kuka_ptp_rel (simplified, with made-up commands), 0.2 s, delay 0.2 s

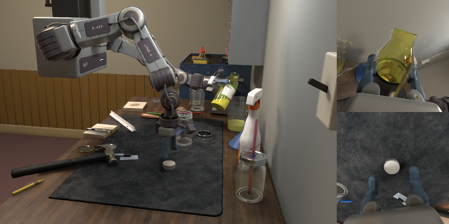R joints 111 -15 -18 91 -24 -20 -149, 417 -216 66, 0 0 -100, -26 -96 0, 68. L joints 60 40 95 69 -19 -10 116, 612 167 216, 82 -57 0, -43 -61 66, 67. Torso joints 645. Base. Camera 570 -1164 483, -16 95 -28, 99 17 1

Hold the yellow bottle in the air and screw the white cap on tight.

R: PTP_REL {A1 -3.31, A2 0.29, A3 0.17, A4 -2.61, A5 0.86, A6 0.73, A7 0.45}
R: GRIP(58.2)
L: PTP_REL {A1 1.94, A2 1.12, A3 -2.38, A4 2.83, A5 -0.74, A6 2.04, A7 -6.57}
L: GRIP(57.6)
